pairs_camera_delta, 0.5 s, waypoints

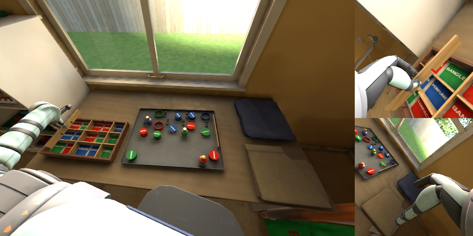R 437 88 202, 2 64 77, -7 -77 64, 81, tips 13 -10 103, 18 89 104, 3 90 105. L -638 49 679, 5 58 81, 96 18 -19, 0, tips 13 -32 104, 18 -45 105, 4 -45 105. Camera 664, -2 -64 -77

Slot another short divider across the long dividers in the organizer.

R: position x=+1 y=-1 z=+1 rotation rx=+0.0 ry=-0.1 rz=+0.0 | L: position x=-26 y=+23 z=+19 rotation rx=-0.2 ry=-6.0 rz=-6.3 grip=-1 thumb thumb_x=+1 thumb_y=-12 thumb_z=-5 index index_x=-1 index_y=+9 index_z=-4 middle middle_x=+0 middle_y=+5 middle_z=-2
